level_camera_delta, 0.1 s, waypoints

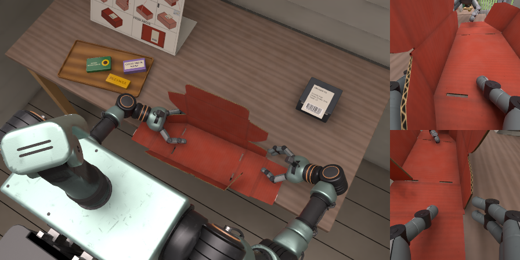R 186 1210 421, -68 57 46, 46 -15 88, 50, tips 0 -34 146, 12 33 147, -12 33 147. L -99 1230 553, 89 37 -26, -33 14 -93, 66, tips 0 41 145, 12 -43 147, -12 -41 147. Base. Camera 2030, -5 91 41, 100 6 0

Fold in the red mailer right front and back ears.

R450500490500501499499t500500500i500500500m500500500 L498512500506500501499t500501501i500503500m500501500 B500500500
